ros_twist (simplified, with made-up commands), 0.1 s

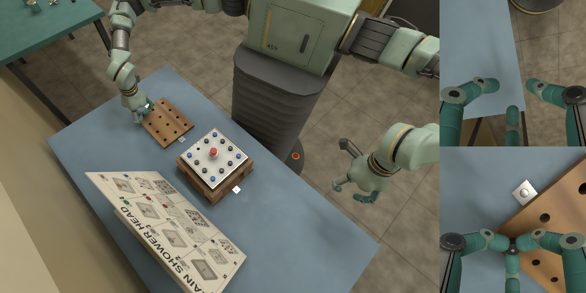R 421 -416 19, 0 0 -100, -5 100 0, 11, tips 0 -13 132, 12 6 132, -12 7 131. L 370 344 170, 0 0 -100, -100 -7 0, 39, tips 0 27 146, 24 -14 147, -24 -14 147. Base. Camera 744 160 818, -40 -26 -88, -52 85 -1

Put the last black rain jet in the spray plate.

right_twist: {linear: {x: 0.015, y: 0.109, z: 0.088}, angular: {x: 0.00, y: 0.00, z: 0.00}}
right_gripper: {position: 0.000}
right_thumb: {thumb_x: 0.000, thumb_y: 0.000, thumb_z: 0.000}
right_index: {index_x: 0.000, index_y: 0.000, index_z: 0.000}
right_middle: {middle_x: 0.000, middle_y: 0.000, middle_z: 0.000}
left_twist: {linear: {x: 0.000, y: 0.000, z: 0.000}, angular: {x: 0.00, y: 0.00, z: 0.00}}
left_gripper: {position: 0.040}
left_thumb: {thumb_x: 0.000, thumb_y: 0.000, thumb_z: 0.000}
left_index: {index_x: 0.000, index_y: 0.000, index_z: 0.000}
left_middle: {middle_x: 0.000, middle_y: 0.000, middle_z: 0.000}
cmd_vel: {linear: {x: 0.000, y: 0.000}, angular: {z: 0.00}}
